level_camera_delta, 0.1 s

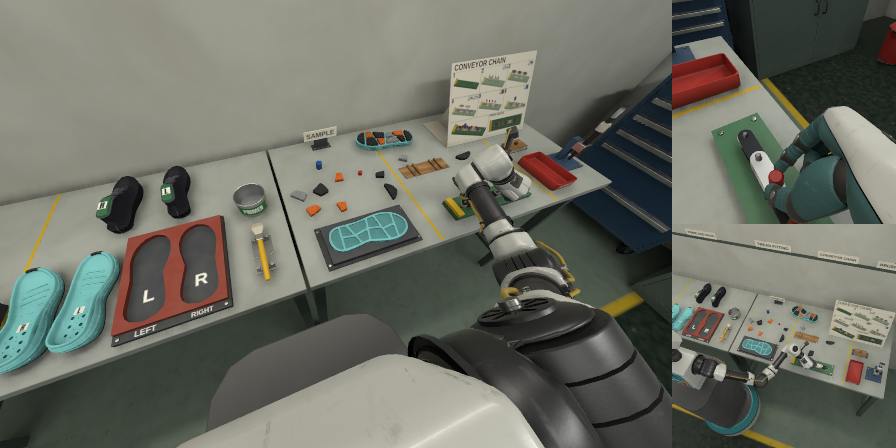R 564 534 527, 27 82 51, 88 1 -47, 5, tips 15 31 125, 16 58 126, 7 45 66, -10 42 59, -21 41 53. Base. Camera 601, 1 82 57, 100 -1 0

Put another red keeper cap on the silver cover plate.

R500501500500500500495t500506499i500495499m500500500r500500500l501500499 B500500500
